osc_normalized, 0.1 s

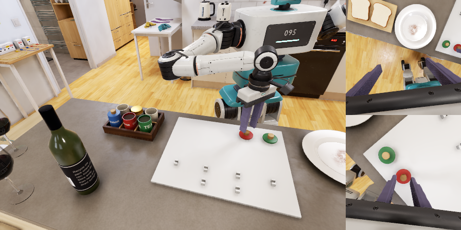R 377 -233 977, 0 0 -100, 34 -94 0, 40. L 421 131 1235, 0 0 -100, 0 -100 0, 128. Base. Camera 866 -566 1445, -79 9 -60, 14 99 -5

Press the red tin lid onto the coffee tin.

[-0.001, -0.002, -0.037, 0.000, 0.000, 0.000, 0.38, 0.000, 0.000, 0.000, 0.000, 0.000, 0.000, -1.00, 0.000, 0.000, 0.000]
